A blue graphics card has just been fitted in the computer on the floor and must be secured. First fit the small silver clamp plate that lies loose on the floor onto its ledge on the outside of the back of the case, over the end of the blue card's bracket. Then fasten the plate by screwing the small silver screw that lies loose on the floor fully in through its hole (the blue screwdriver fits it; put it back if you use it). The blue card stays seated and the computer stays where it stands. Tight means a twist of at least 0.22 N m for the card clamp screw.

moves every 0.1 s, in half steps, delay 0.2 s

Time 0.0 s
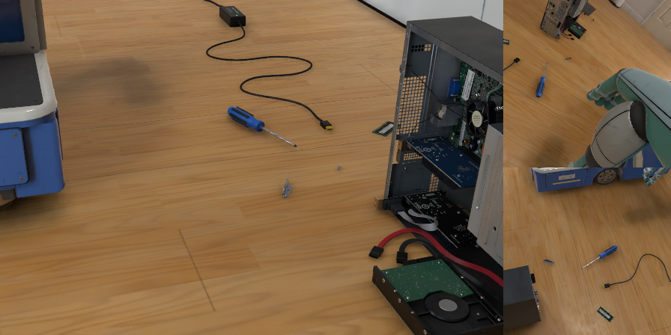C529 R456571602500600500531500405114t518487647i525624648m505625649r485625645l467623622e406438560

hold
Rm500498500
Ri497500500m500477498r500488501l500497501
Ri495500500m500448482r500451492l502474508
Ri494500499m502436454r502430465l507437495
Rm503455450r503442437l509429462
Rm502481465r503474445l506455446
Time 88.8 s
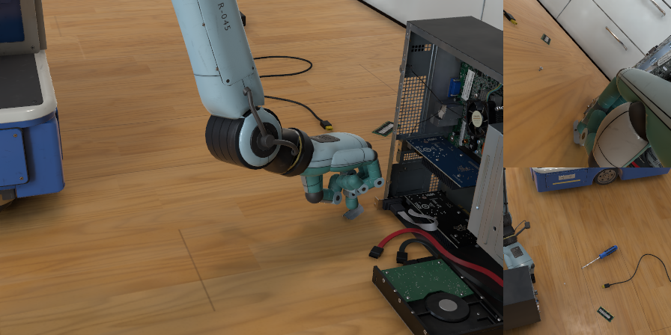C529 R542639479539591513571461559000t525552596i520558648m507552588r488548579l473547571e460498458

R500500500
Ri500499500
R497500501i500498500
hold
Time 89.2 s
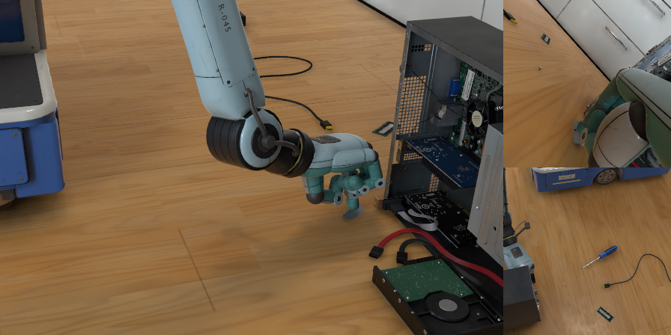C529 R542640479539591513571461559000t525552596i520557648m507552588r488548579l473547571e460498458

Ri500499500
hold
R500500500
hold
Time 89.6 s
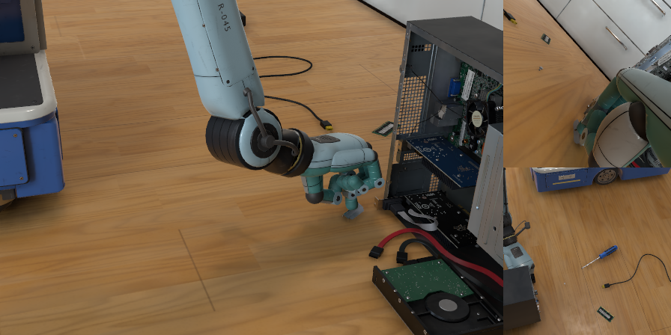C529 R542640479539591513571461559000t525552596i521556648m507552588r488548579l473547571e460498458

Ri500501500
hold
Ri500502501
hold
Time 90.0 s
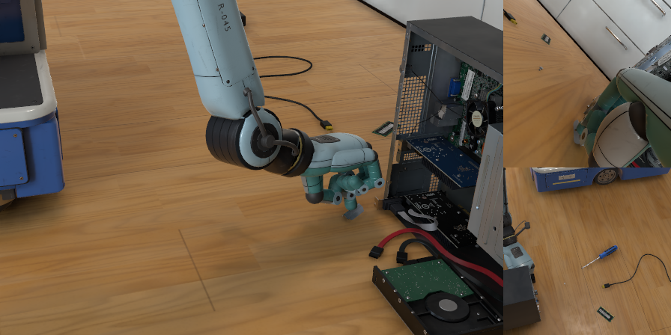C529 R542640479539591513571461559000t525552596i521555647m507552588r488548579l473547571e460498458

hold
R498502499i499503501
R497502498
R494502494
R492500490
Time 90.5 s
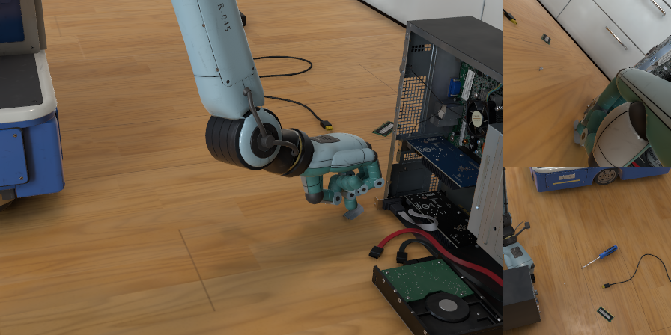C529 R542640479539591513571461559000t525552596i520557648m507552588r488548579l473547571e460498458

R491500485
R487500483
R487500480
R485500479i500499500
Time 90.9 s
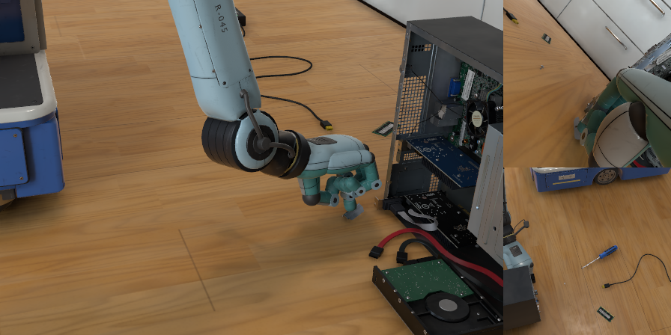C529 R540640477539591513571461559000t525552596i520559649m507552588r488548579l473547571e460498456

R487502483i500498499
R490502489
Ri500498499
hold
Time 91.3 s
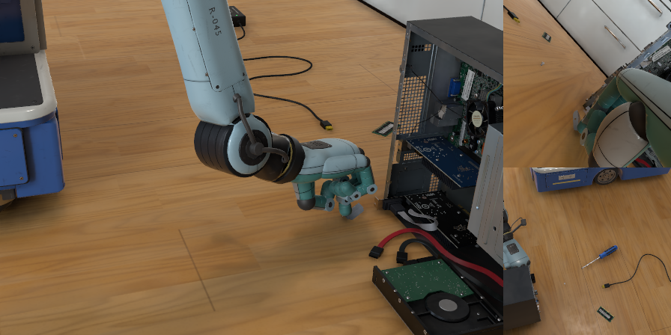C529 R538640475539591513571461559000t525552596i520558648m507552588r488548579l473547571e459497454

Ri500502501
Ri500502501
Ri500499500
R500496500i500496498
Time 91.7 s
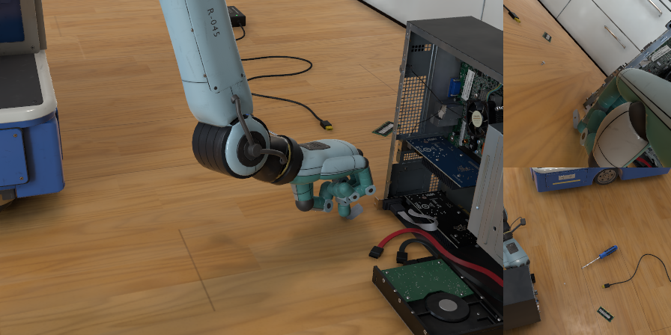C529 R538640474539591513571461559000t525552596i520560649m507552588r488548579l473547571e459497454

R500490500i501494498
R500488500
hold
Ri500502501
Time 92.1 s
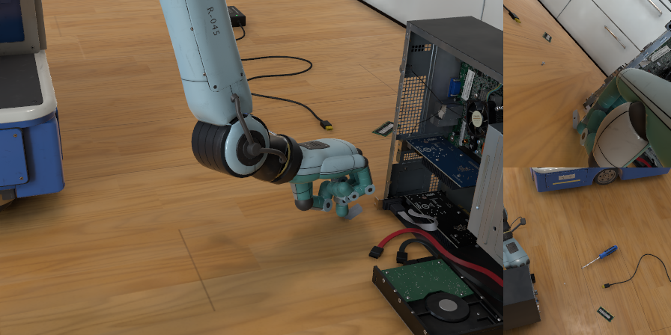C529 R538639474539591513571461559000t525552596i521555647m507552588r488548579l473547571e459496454

hold
hold
R506498501514494497500
R510500504526488492500
R511500505534484490500
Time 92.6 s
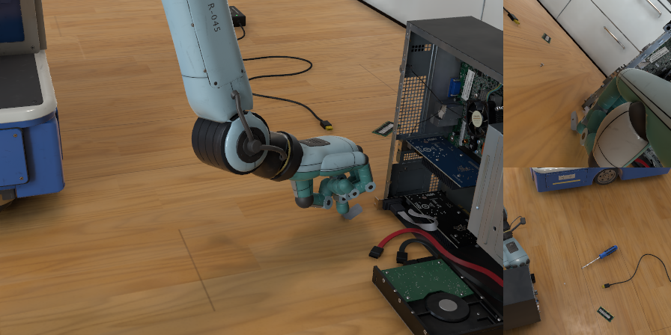C529 R538638474539591513571461559000t525552596i521557648m507552588r488548579l473547571e460496454

R510504506535484489500e439600484
R507502507531486491500e419608497
R503500507523490493500e435582502
Re466544502
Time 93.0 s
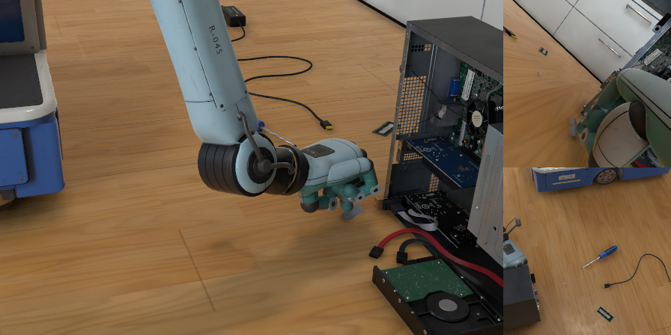C529 R540638476541586530564449557000t525552596i521557648m507552588r488548579l473547571e452509451

hold
hold
hold
hold
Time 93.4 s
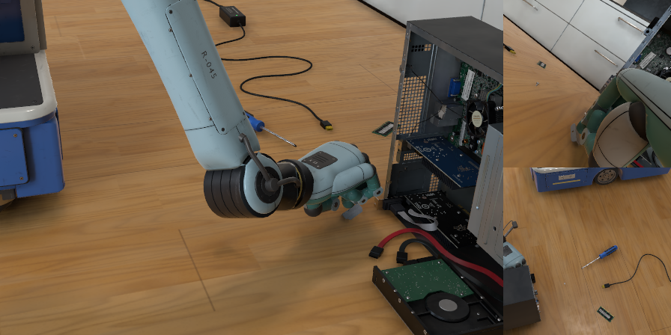C529 R540638477542582538561443555000t525552596i521557648m507552588r488548579l473547571e448514451

R501500503500514500500
R500500504500526500500
R498500508498536499500
R498498508498540499500
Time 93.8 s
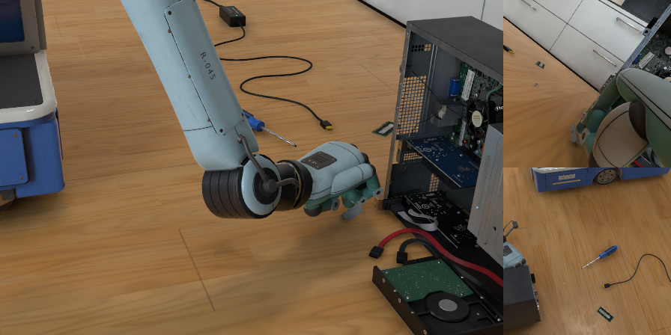C529 R540638477543582537562443553000t525552596i521557648m507552588r488548579l473547571e448514451

R498500508498542499500
R499500509498542499500
R501506510498536499500
R501510510498528499500
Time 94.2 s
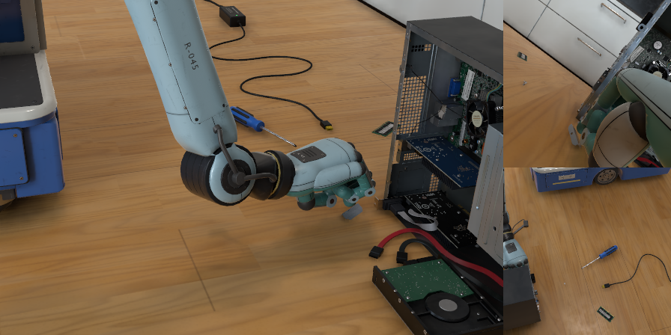C529 R541638478550582528572443539000t525552596i521557648m507552588r488548579l473547571e450509455

R503510507
hold
hold
hold
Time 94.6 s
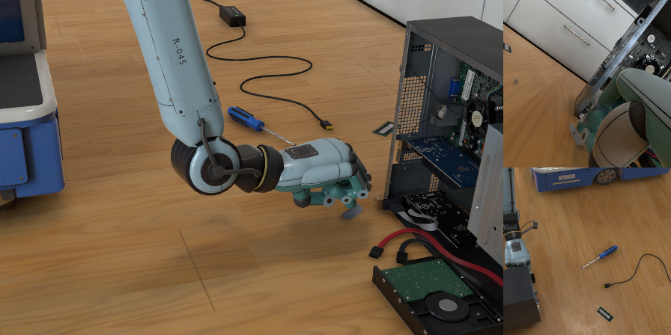C529 R541639479554582520577443529000t525552596i521557648m507552588r488548579l473547571e450508461

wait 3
R500502500
R502504501
hold
R502506501
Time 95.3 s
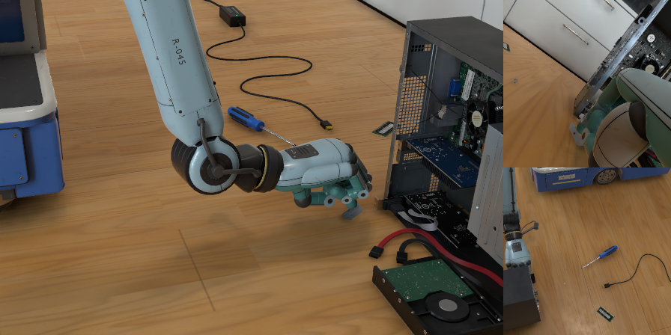C529 R541639479554582519577443529000t525552596i521557648m507552588r488548579l473547571e449509462

hold
R500504500
hold
Ri499500500
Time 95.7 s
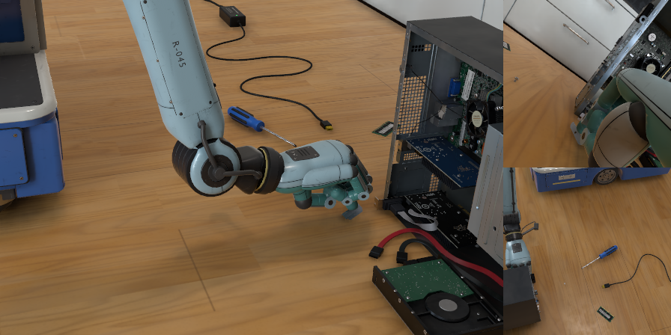C529 R541640479554582519577442528000t525552596i521557648m507552588r488548579l473547571e449510462

Ri499499500
hold
hold
R500500500i500498499
Ri500499500
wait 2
Ri500497499
